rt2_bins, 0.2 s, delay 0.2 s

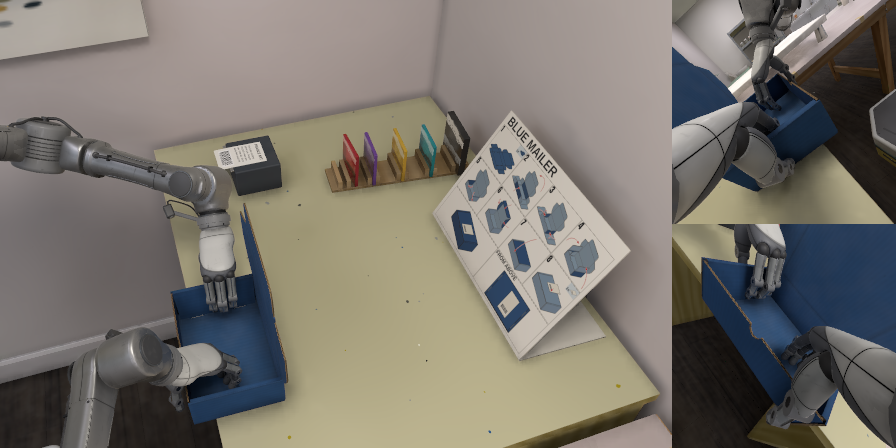R 513 -63 21, -6 -3 -100, 93 35 -6, 79, tips 11 4 134, 25 98 135, 6 99 135, -11 99 131. L 584 127 24, -2 -17 -99, 11 98 -17, 15, tips 17 -38 132, 25 -69 135, 7 -69 134, -11 -67 130. Base. Camera 534 -736 1074, 23 67 -71, 95 -32 1

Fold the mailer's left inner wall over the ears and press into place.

0 128 128 128 128 128 128 44 128 128 128 128 128 128 128 128 128 128 128 128 128 128 128 129 128 129 255 128 126 127 128 129 128 128 128 128 128 128 128 128 128 128
